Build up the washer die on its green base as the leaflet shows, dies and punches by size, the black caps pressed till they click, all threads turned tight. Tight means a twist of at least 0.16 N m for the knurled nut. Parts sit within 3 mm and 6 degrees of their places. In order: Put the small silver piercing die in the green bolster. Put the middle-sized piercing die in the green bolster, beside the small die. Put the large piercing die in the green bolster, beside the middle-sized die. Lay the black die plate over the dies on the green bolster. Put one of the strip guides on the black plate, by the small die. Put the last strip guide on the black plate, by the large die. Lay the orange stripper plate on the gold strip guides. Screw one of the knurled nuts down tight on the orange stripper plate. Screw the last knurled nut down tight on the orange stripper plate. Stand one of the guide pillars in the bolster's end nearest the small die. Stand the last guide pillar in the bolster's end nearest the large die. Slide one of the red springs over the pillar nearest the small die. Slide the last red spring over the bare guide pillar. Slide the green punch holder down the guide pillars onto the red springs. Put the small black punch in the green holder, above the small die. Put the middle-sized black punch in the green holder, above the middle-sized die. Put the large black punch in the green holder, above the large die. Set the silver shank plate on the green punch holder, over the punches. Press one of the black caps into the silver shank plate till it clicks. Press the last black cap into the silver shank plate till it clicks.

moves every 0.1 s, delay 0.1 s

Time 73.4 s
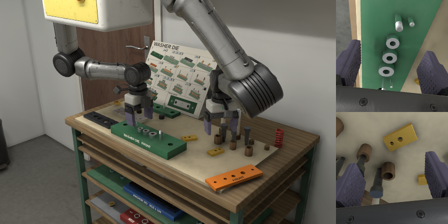C523 R543636523500600500403501475083e549571443 L466638553500600500569500572082e393587595

L455505540
L456507541
L456508541
L456509540
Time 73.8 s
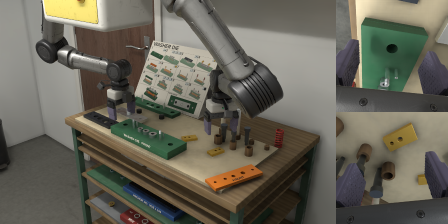C523 R543636522500600500403501475083e549571443 L448640570500600500569500572082e374574607

L456509540
L458508539
L467506532
L477504521
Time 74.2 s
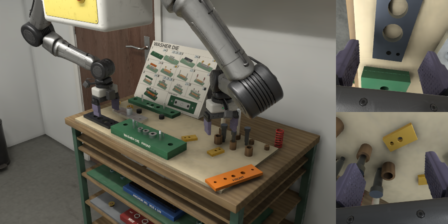C523 R543636523500600500403501475083e549571443 L430644587500600500569500572082e361560614

R501500499 L489503510
L496501503
hold
hold
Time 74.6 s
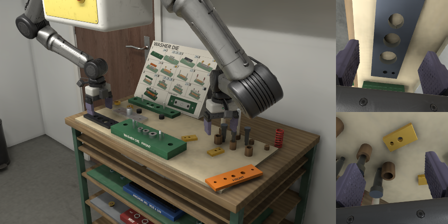C523 R543636522500600500403501475083e549571443 L425645591500600500569500572082e359557615

L500509499
L501517499
L501521499
L500520499
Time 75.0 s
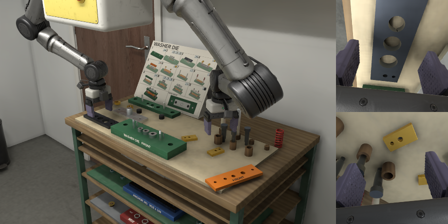C523 R543636522501600500403501475083e549571443 L425649590500600500569500572082e361560614

L500516500
L500511500
hold
hold
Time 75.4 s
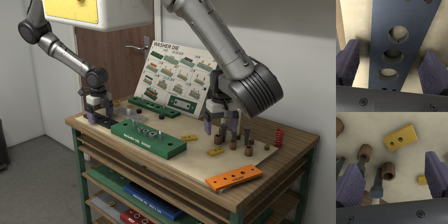C523 R543636522501600500403501475083e549571443 L425655590500600500569500572082e362563612

L500500500
L500500500500500500464
hold
hold
hold
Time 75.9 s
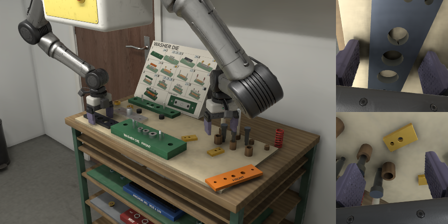C523 R543636522501600500403501475083e549571443 L425655590500600500569500572078e362563612

hold
hold
hold
hold
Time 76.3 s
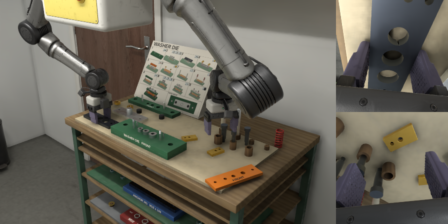C523 R543636522501600500403501475083e549571443 L425655590500600500569500573056e362563612

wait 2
L501488499
L505475496
L517463486
L529457475
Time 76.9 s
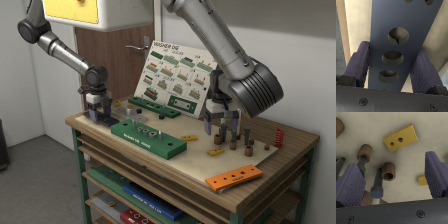C523 R543636522500600500403501475083e549571443 L427649589499600500569500573056e362561613

L540460464
L545468460
L547479457e541539481
L548487457e547539476
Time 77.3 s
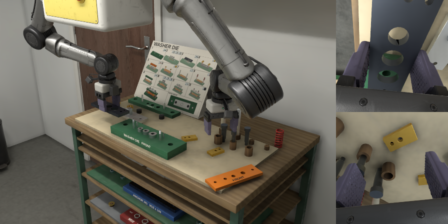C523 R543636522501600500403501475083e549571443 L443635574499600500569500572056e374574608

L549493456e550538471
L549496455e552534467
L548498455
L546499458
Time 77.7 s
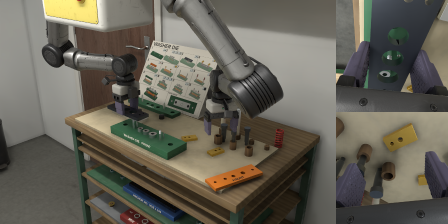C523 R543636522501600500403501475083e549571443 L463633556499600500569500572056e395588595

L537501467
L525502477
L511502490
L503500497
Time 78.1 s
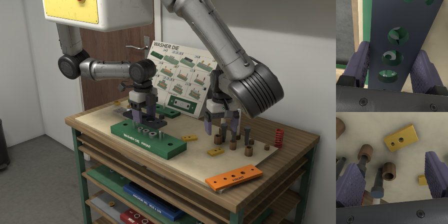C523 R543636522501600500403501475083e549571443 L477634543500600500569500572056e408593586

L500498501
hold
L500498500
L500502500
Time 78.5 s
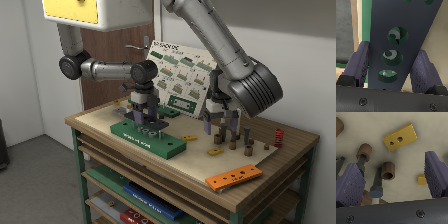C523 R543636522501600500403501475083e549571443 L477635543500600500569500572056e408593586

L500506500
L500507500
L500505500
L500506500
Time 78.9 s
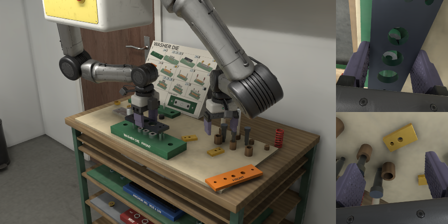C523 R543636522500600500403501475083e549571443 L477638543500600500569500572056e407593585

L500508501
L500507500
L500503500
L500500500
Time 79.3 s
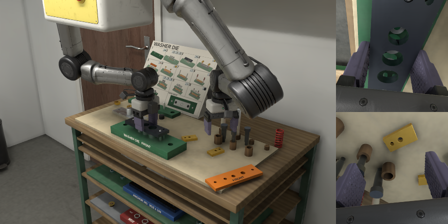C523 R543636522500600500403501475083e549571443 L477642543500600500569500572056e407593585

hold
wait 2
L501500500
L501503500
L500504500
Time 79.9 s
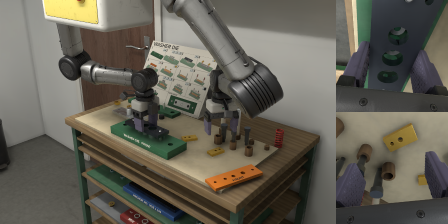C523 R543636522500600500403501475083e549571443 L477642543500600500569500572056e407593585

L500504500
L500503500
L501502500
hold
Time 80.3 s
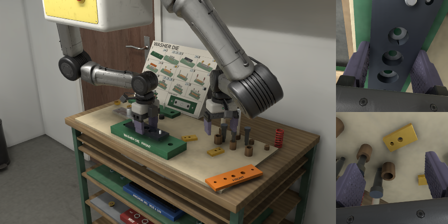C523 R543636522501600500403501475083e549571443 L477645543500600500569500572056e407593584

hold
hold
L500502500
L500509500500500500514
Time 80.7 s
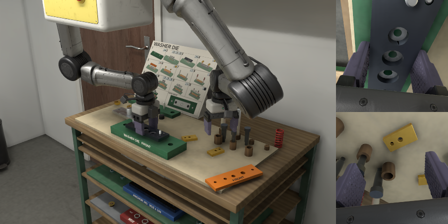C523 R543636522500600500403501475083e549571443 L477646543500600500569500572056e407593584

L500507500
hold
hold
hold
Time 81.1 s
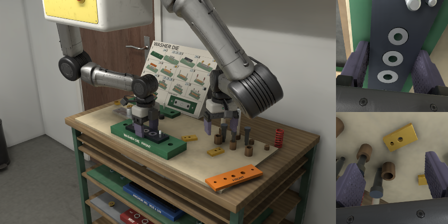C523 R543636522501600500403501475083e549571443 L477648543500600500569500572064e407593584

hold
hold
hold
R494493506 L500487501500499500486
R486489513 L499474504500497500500
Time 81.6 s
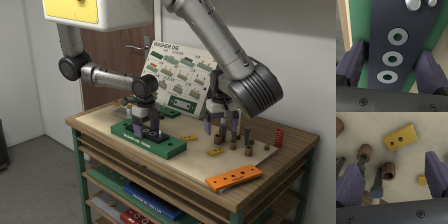C523 R543636522501600500403501475083e549571443 L477647543500600500569500572070e407593584

R472495527 L493468522500488500500
R461508538 L486472542500477500500
R454521544 L481481557500469500500
R457527540 L481492560500467500500
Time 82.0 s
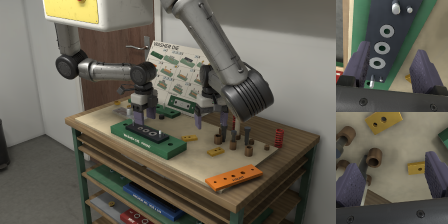C523 R530636535500600500403500475083e541582457 L474635555500600500551500586056e398590590

R468524530 L482501560500466501500
R478517520 L482506560500465501500
R489509510 L482509561501465500500
L481510560501466500500
